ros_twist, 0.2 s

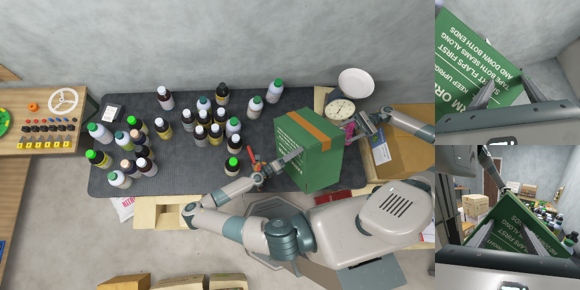R 424 -295 1142, -11 98 -18, 99 12 0, 76. L 404 -51 1153, 28 -96 2, -14 -2 99, 76. Base. Camera 171 417 2279, 32 -7 -95, -28 -96 -2

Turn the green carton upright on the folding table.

right_twist: {linear: {x: 0.027, y: 0.029, z: -0.004}, angular: {x: -0.09, y: 0.64, z: -0.02}}
right_gripper: {position: 0.076}
left_twist: {linear: {x: 0.036, y: 0.034, z: -0.012}, angular: {x: -0.09, y: 0.64, z: 0.00}}
left_gripper: {position: 0.076}
cmd_vel: {linear: {x: 0.000, y: 0.000}, angular: {z: 0.00}}
